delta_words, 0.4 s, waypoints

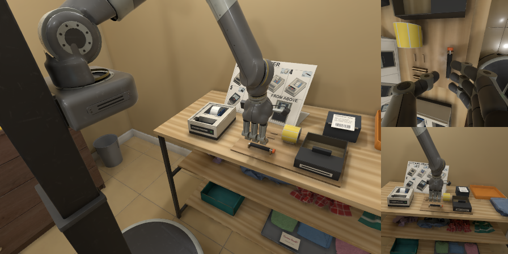R 224 474 682, 17 96 22, -59 28 -75, 23, tips 0 -24 174, 30 22 177, 0 22 177, -30 22 177. Base. Camera 572, -6 52 85, 99 11 0

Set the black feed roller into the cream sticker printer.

R down 22 open 6t500496501i500504501m500502500r500504501 B500500500
